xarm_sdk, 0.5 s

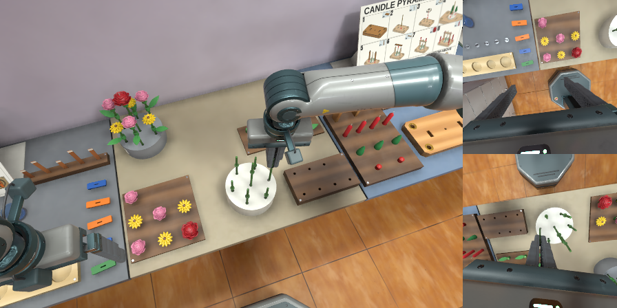R 574 -88 178, 3 -3 -100, 27 96 -2, 5. L 442 354 245, 0 0 -100, 0 -100 0, 128. Base. Camera 298 90 793, 47 -12 -88, -29 -96 -2
right.set_servo_cartesian([573.8, -88.1, 178.3, -178.6, 2.2, 164.5])
right.set_gripper_position(30)
left.set_servo_cartesian([442.4, 354.3, 244.5, 179.9, 0.1, 0.1])
left.set_gripper_position(850)
base.move(0.0, 0.0, 0.0)

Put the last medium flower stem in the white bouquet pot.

right.set_servo_cartesian([574.0, -88.2, 164.5, -178.5, 2.3, 164.4])
right.set_gripper_position(0)
left.set_servo_cartesian([442.3, 354.3, 244.5, 179.9, 0.1, 0.1])
